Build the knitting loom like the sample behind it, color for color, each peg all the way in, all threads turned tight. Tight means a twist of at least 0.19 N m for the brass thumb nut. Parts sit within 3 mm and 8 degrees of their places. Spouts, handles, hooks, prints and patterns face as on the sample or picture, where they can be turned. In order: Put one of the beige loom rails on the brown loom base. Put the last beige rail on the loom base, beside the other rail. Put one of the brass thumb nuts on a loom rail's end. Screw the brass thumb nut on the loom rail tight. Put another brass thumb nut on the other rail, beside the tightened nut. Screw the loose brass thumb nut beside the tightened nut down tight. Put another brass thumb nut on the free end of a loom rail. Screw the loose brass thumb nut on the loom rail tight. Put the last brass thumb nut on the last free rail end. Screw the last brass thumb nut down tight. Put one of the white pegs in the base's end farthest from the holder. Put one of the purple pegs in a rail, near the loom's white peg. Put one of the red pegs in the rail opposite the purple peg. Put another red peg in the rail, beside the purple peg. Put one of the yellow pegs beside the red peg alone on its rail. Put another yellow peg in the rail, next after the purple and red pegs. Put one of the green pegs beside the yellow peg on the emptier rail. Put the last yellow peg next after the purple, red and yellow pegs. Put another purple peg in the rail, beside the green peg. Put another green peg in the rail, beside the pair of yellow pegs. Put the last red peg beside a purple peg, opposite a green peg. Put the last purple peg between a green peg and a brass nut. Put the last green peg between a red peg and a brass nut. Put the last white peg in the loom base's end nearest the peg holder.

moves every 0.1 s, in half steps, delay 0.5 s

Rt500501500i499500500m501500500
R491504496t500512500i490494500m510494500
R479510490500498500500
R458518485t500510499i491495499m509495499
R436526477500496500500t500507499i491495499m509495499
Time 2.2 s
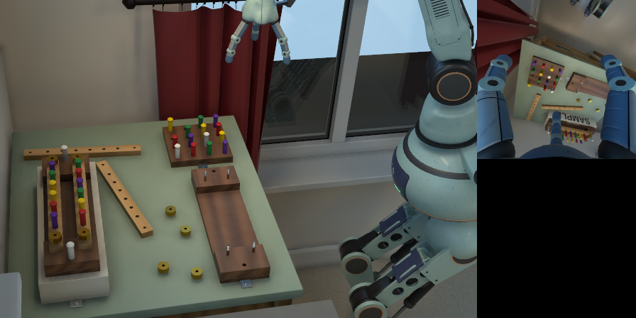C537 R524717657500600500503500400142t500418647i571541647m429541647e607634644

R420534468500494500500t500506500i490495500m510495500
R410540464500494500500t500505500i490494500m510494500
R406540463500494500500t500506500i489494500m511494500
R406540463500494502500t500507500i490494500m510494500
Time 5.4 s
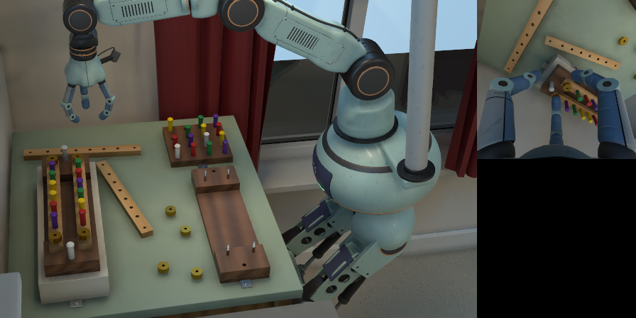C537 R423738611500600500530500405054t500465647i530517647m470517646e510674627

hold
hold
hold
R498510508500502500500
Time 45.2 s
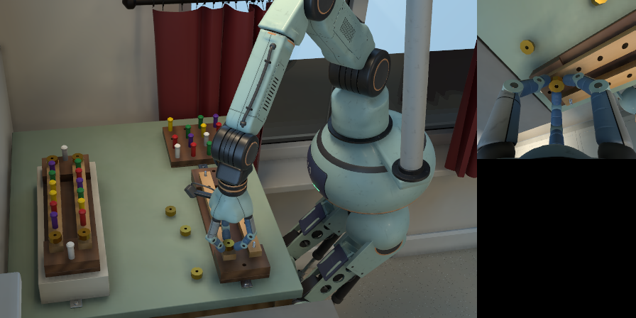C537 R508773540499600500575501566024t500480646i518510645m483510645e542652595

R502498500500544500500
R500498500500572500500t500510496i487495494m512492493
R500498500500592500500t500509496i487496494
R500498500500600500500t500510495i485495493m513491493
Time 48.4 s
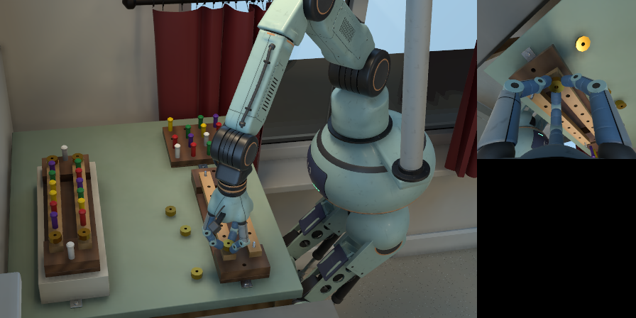C537 R508773540500600499446500584019t500483645i515508644m485508645e542652595

R500500500500506500500t500496500i503502500m496502500
R500498500500480500500t500497500
R500498500500456500500
R500500500500430500500t500497500i502502500m498502500
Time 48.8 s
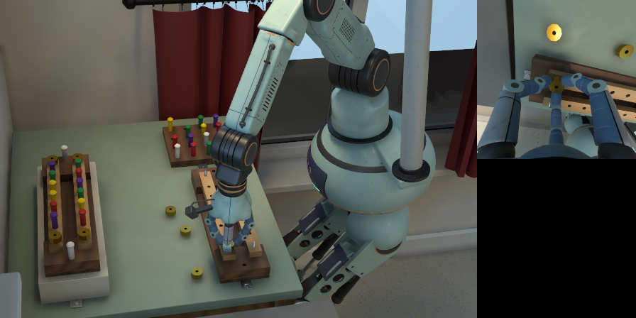C537 R508773540500600499515501599020t500482645i516508645m484508645e542652595

R500500500500408500500t500497501i503503501m497502501
R500500500500398500500t500497501m497502501
R500498500500398500500t500498501i502502501
R500498500500398500500
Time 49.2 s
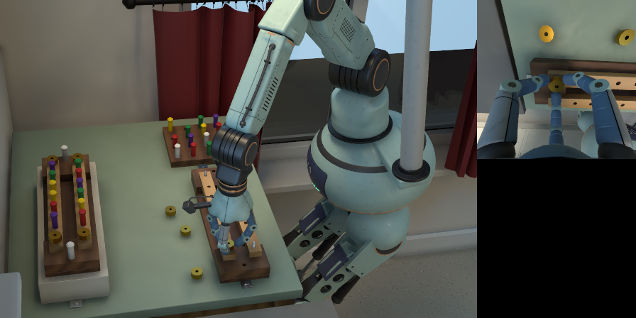C537 R508773540500600499523501597028t500478646i519510645m481510645e542652595

R500500500500396500500t500499500
R500500500500396500500t500499500i501501500
R500500500500396500500m499501500
R500500500500396500500
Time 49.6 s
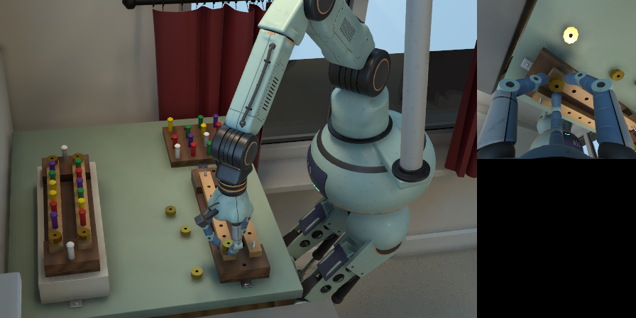C537 R508773540500600499461500592034t500475646i522512646m478512646e542652595

R500500500500398500500
R500500500500396500500
R500500500500398500500
R500500500500398500500
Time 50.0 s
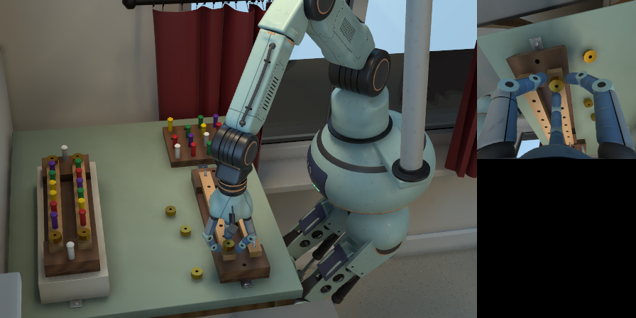C537 R508772540500600499408500539037t500473647i523513646m477513646e542652595

R500500500500396500500
R500500500500396500500
R500500500500396502500
R500500500500398502500
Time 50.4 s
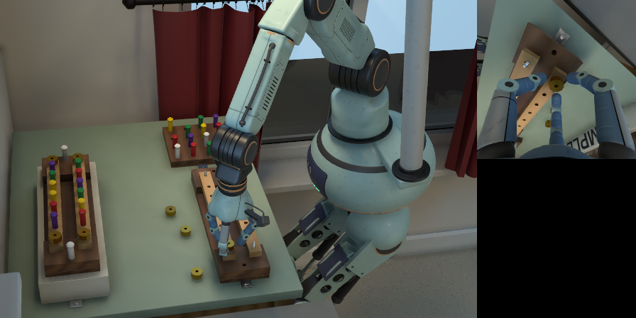C537 R508772540500600499404500472038t500473647i523514646m476514646e542652595

R500500500500396500500
R500500500500396500500
R500500500500396500500
R500500500500396500500
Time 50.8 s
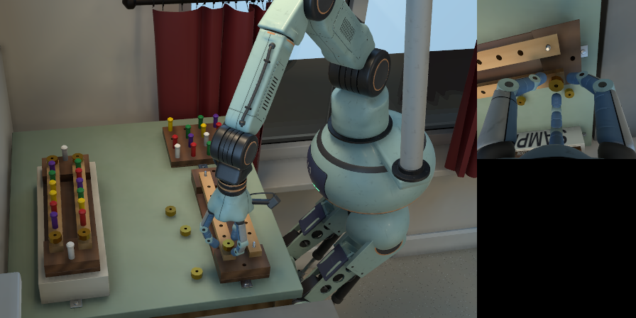C537 R508772540500600499460500409038t500473647i523514646m476514646e542652595

R500502500500396500500
R500502500500396502500
R500500500500396502500
R500500500500396500500
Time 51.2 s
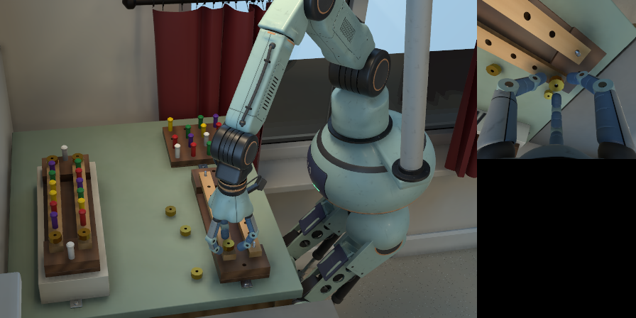C537 R508772540500600499534499406038t500473647i523514646m476514646e542652595

R500502500500396500500t500506500i496497500m505497500
R500502500500398500500t500503500i499499500m502499500
R500500500500400500500t500508497i491494496m510494496
R500500500500416500500t500505500i497498500m504498500
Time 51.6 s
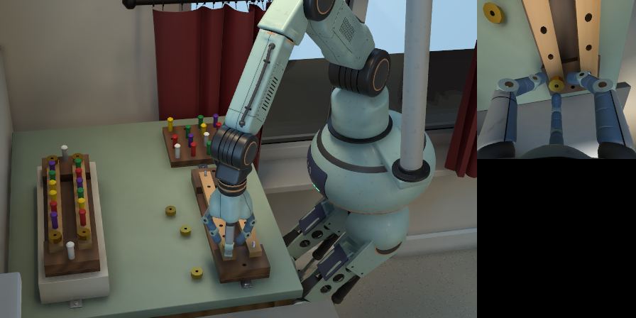C537 R508773540500600499590500457038t500473647i523514646m476514646e542652595

R500500500500438502500i498499501
R500500500500466500500t500497501i500500502m496502502
R502500502500488500500i497499501
Rt500497500i496498500
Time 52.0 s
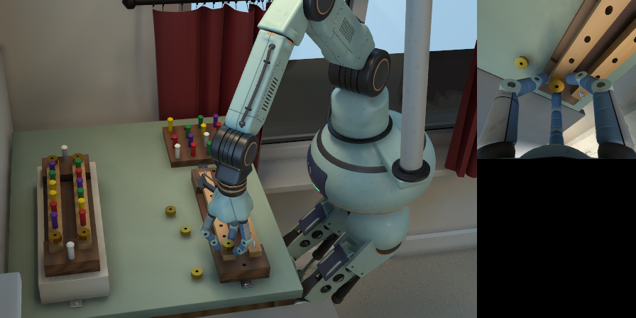C537 R508773540500600499594500533032t500477647i521512646m479512646e542652595

R500500500t500502499i498499499m503499499
Rt500510496i490494494m513493494
R500500498500514500500t500517493i482489489m521488489
R500500498500534500500t500515493i482489489
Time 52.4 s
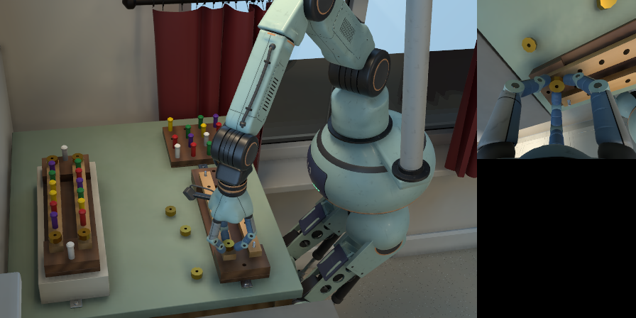C537 R508773540500600500569500572025t500480647i518510646m482510646e542652595

R500498500500560500500t500511495i485492491m513492493
R500498500500586500500
R500498500500600500500
R500498500500602500500t500512495i484491491m514492493
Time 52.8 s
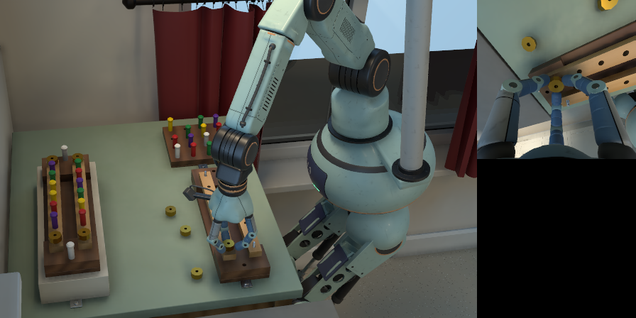C537 R508773540500600500568501573022t500480646i515509646m483510645e542652595

R500498500500602500500t500514494i481489489m516491491
R500498500500604500500t500515492i479488487m518489489
R500498500500606500500t500516492i478488486m519489488
R500498500500604498500
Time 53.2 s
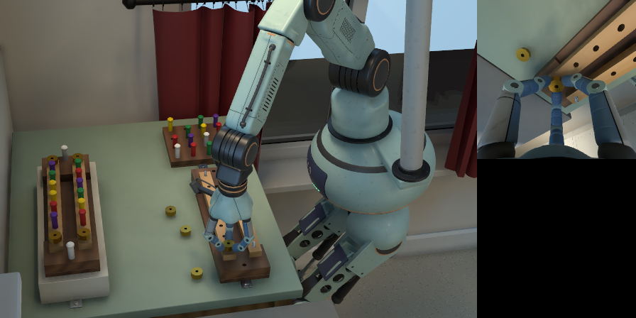C537 R508773540500600500593501538020t500482645i515509645m485509645e542652595

R500498500498604498500
R500498500500604500500
R500498500500602500500
R502498500500602500500
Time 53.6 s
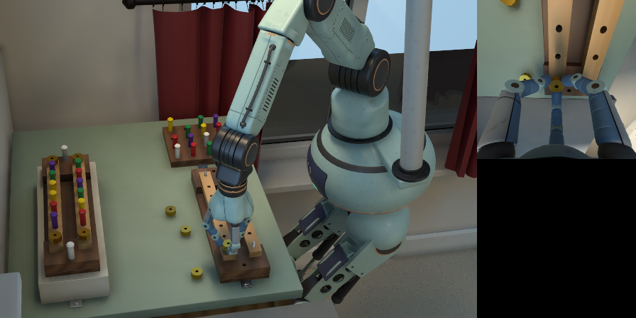C537 R508773540499600500593500463019t500482645i515509645m485509645e542652595

R502498500500604500500
R500498500500604500500
R500498500500602500500
R500498500498602500500
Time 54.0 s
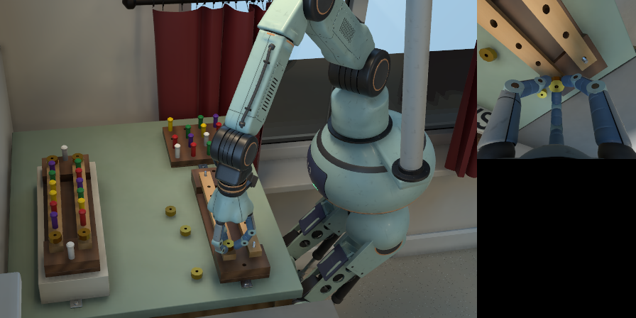C537 R508773540500600499548499412019t500482645i515509645m485509645e542652595

R502498500498604500500
R502498500500604498500i479487486m520490488
R500498500500604498500
R500498500500604500500
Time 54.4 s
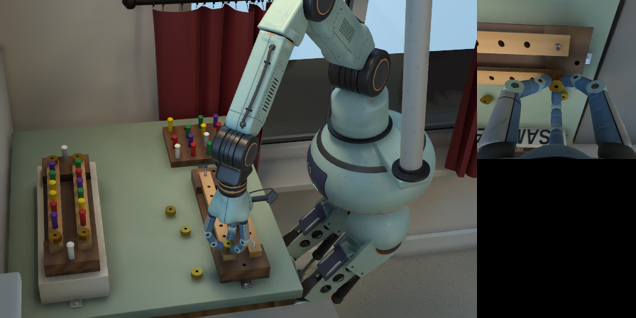C537 R508773540499600500464500407019t500482645i515509645m485509645e542652595

R500498500500604500500
R500498498500606500500
R500498498500604500500
R500498500500602500500
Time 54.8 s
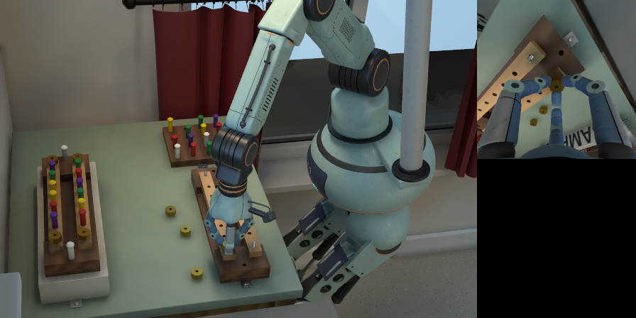C537 R508773540500600500409500458019t500482645i515509645m485509645e542652595

R500498500500602500500
R500498500500604500500
R500498500500604500500
R500498500500602500500i480488487m519491489
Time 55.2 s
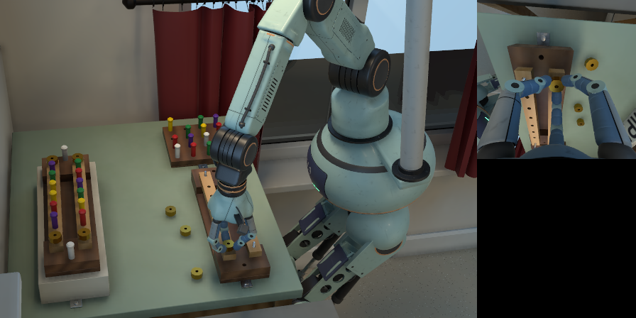C537 R508773540500600500406500535019t500482645i515509645m485509645e542652595

R500498500500592500500t500508497i490494495m509495496
R500498500500572500500t500499500i500500501m499500500
R500498500500546500500t500498500i502501500m498501500
Rt500496500i503502500m496502500
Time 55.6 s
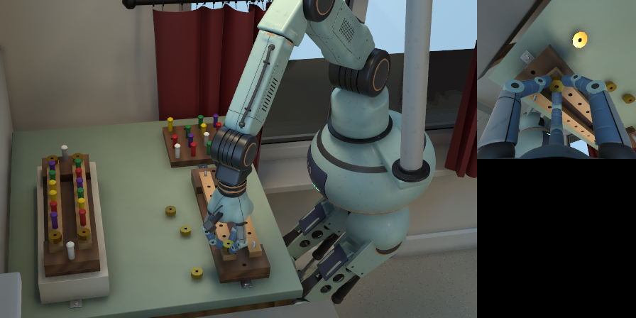C537 R508773540500600500457500590019t500482645i515509645m485509645e542652595

R500500500500490500500t500494500i506504499m494503500
R500500500500466502500t500494500i506504500
R500500500500440502500m496502501
R500498500500414500500t500498501i502501501
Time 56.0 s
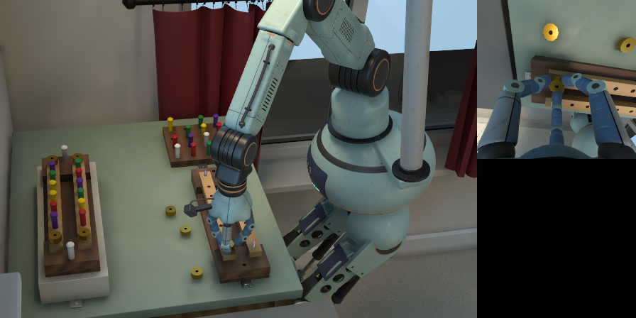C537 R508773540500600499522501598021t500481646i516509646m485510645e542652595

R500498500500400500500
R500500500500398500500
R500500500500398500500m499500500
R500500500500398500500
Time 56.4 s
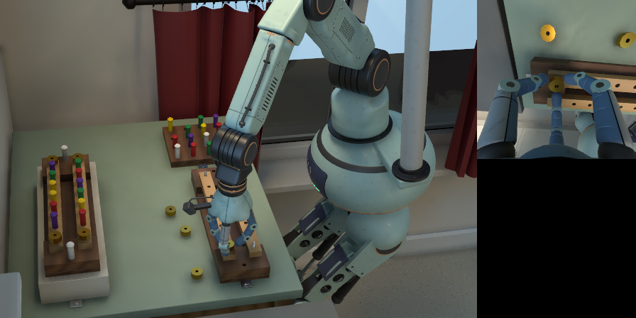C537 R508773540500600499518501598033t500475646i521512646m479513645e542652595

R500498500500396500500
R500500500500396500500
R500500500500396502500
R500500500500398502500
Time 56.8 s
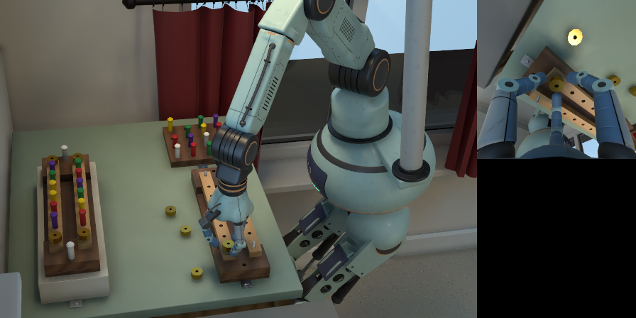C537 R508773540500600499451501587038t500473647i523513647m478513646e542652595

R500500500500396500500
R500500500500396500500
R500500500500396500500
R500500500500398500500
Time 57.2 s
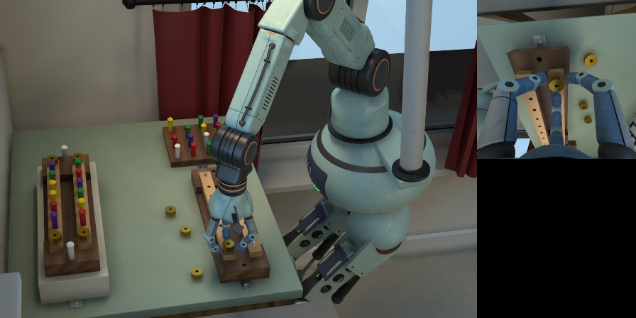C537 R508772540500600499407500537038t500473647i523513647m477513646e542652595

R500500500500398500500
R500500500500396500500
R500500500500396502500
R500500500500398502500
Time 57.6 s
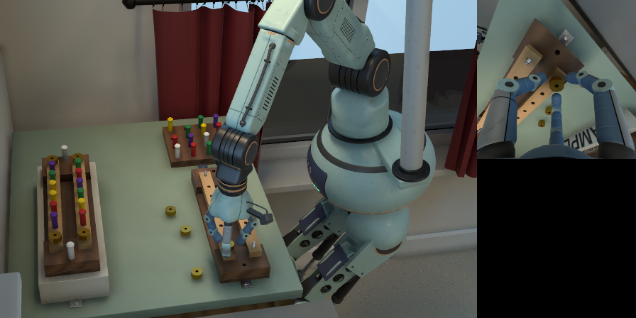C537 R508773540500600499408499461038t500473647i523513647m477513646e542652595

R500500500500398500500
R500500500500396500500
R500500500500396502500
R500500500500398502500
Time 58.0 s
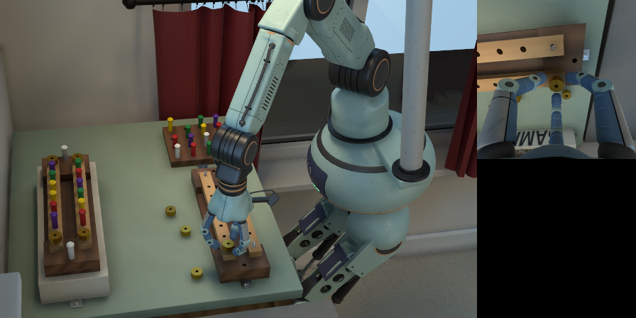C537 R508773540500600499461499408038t500473647i523513647m477513646e542652595

R500502500502396500500
R500502500502396500500
R500502500500398500500
R500500500498398500500t500502500i499499500
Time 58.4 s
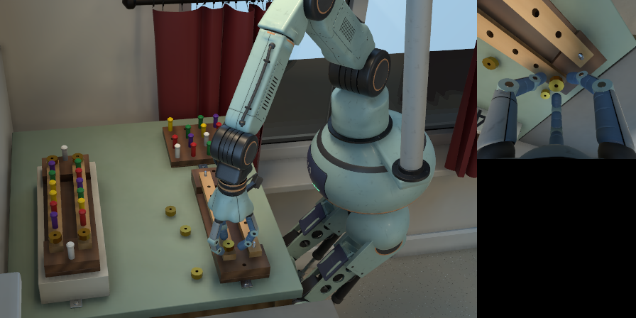C537 R508773540500600499546499411038t500473647i523513647m477513646e542652595

R500500500500396500500t500511500i490495500m509495500
R500500500500396502500t500506498i493496497m506496498
R500502500500408502500t500505500i496498500m503498500
R500500500500426500500t500501500i496498500m503498500
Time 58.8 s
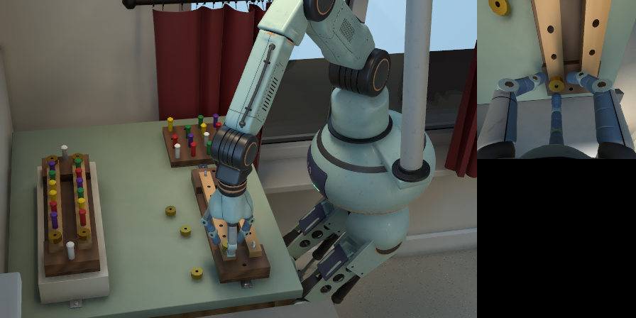C537 R508773540500600500591500459038t500473647i523513647m477513646e542652595

R500500500500454500500t500499500i502501501m502499501
R500500500500480500500m503498501
Rt500506498i493496497m506497497
Rt500512496i485491493m512493493
